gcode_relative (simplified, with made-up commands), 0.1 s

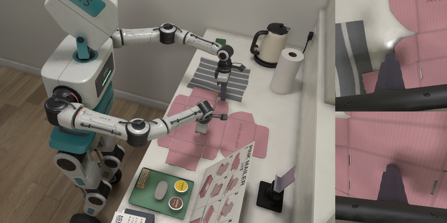R 588 55 16, 4 43 -90, -9 -90 -43, 0. L 658 257 45, 13 -11 -99, -10 -99 10, 0. Base. Camera 586 -985 1179, -12 68 -72, 98 21 4

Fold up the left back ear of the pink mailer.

T2 G91 G1 X-1.1 Y-10.3 Z5.6 A-3.7 B0.4 C-0.4 S0.0
